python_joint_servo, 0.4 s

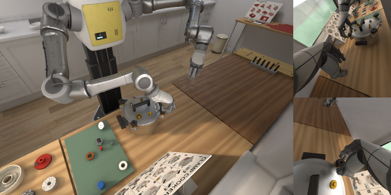R joints 54 31 -58 101 49 -64 22, 658 8 159, 0 -1 -100, 64 77 -1, 38, tips 14 23 134, 25 78 136, 7 77 135, -11 44 71. L joints 71 80 -82 118 90 -35 -2, 603 271 232, 0 0 -100, -57 82 0, 32, tips 15 -27 135, 26 -74 136, 7 -75 136, -11 -43 71. Torso joints 801. Base. Camera 956 -342 703, -55 44 -71, 61 79 2
right.servo_j([0.946, 0.546, -1.007, 1.757, 0.858, -1.123, 0.392])
right.gripper.move(0.038)
right.move_thumb(0.014, 0.023, 0.134)
right.move_index(0.025, 0.078, 0.136)
right.move_middle(0.007, 0.077, 0.135)
right.move_ring(-0.011, 0.044, 0.071)
left.servo_j([1.246, 1.394, -1.435, 2.066, 1.566, -0.611, -0.037])
left.gripper.move(0.032)
left.move_thumb(0.015, -0.027, 0.135)
left.move_index(0.026, -0.074, 0.136)
left.move_middle(0.007, -0.075, 0.136)
left.move_ring(-0.011, -0.043, 0.071)
torso.move(0.801)
base.move(0.000, 0.000, 0.000)

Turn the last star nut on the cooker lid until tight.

right.servo_j([0.964, 0.567, -1.012, 1.744, 0.949, -1.075, 0.292])
right.gripper.move(0.014)
right.move_thumb(0.015, 0.033, 0.133)
right.move_index(0.025, 0.069, 0.135)
right.move_middle(0.007, 0.069, 0.135)
right.move_ring(-0.011, 0.043, 0.071)
left.servo_j([1.246, 1.395, -1.435, 2.069, 1.564, -0.611, -0.035])
left.move_thumb(0.014, -0.027, 0.134)
left.move_middle(0.007, -0.075, 0.135)
